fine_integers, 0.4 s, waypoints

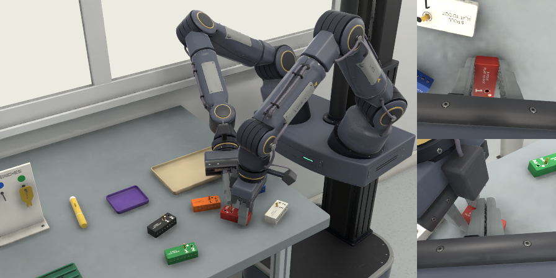R 578 155 60, 49 71 -50, 82 -57 0, 1. L 561 187 18, 4 -10 -99, 91 42 0, 29. Camera 1216 872 784, -54 -67 -50, -77 64 -3
57793,15549,6004,-21140,-11000,-12155,79,56077,18727,1826,16427,25745,-900,2895

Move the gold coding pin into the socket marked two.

57691,15503,6322,-21147,-11002,-12154,23,56288,18766,2037,17554,25030,-971,0
